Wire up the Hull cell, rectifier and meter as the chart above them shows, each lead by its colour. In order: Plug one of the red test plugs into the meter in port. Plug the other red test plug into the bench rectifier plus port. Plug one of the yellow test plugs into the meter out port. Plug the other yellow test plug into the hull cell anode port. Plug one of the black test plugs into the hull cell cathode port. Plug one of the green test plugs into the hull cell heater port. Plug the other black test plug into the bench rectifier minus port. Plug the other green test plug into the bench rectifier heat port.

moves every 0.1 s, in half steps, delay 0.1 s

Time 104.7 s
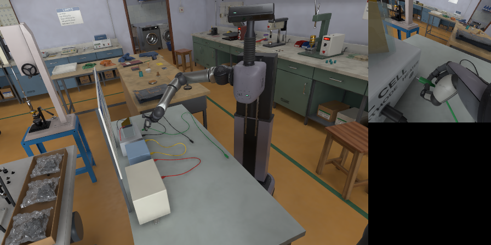C529 R418684569452585477467507594003t514527590i515547592m506538553r492536547e487615612

R492500497502502496500
R490500495503504494500
R489500493
R488498495500502496500
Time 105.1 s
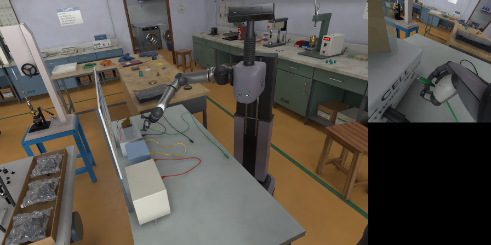C529 R416684569453586479469506595003t514527590i515547592m506538553r492536547e487616610

R488498495
R488498495
R488498495
R492498495
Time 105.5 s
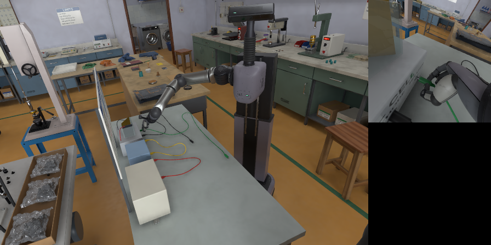C529 R414684568455587479470507595003t514527590i515547592m506538553r492536547e486617608

Rt502507497i501493496
Rt503509497i502492496
Rt503510496i502491495
Rt503511495i502490494
